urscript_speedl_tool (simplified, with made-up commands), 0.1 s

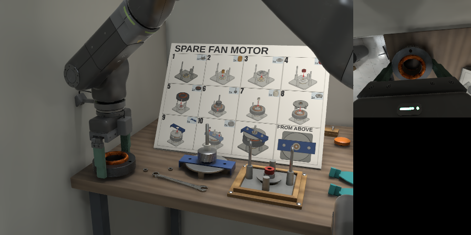R -153 362 801, 0 100 0, 37 0 93, 99. Base. Camera 383, -1 30 95, 100 2 0

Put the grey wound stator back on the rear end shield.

speedl(in_tool([0.002, 0.005, -0.116, 0.00, 0.00, 0.00]), a=5)
rq_move(48)
set_base([0.000, 0.000, 0.00])
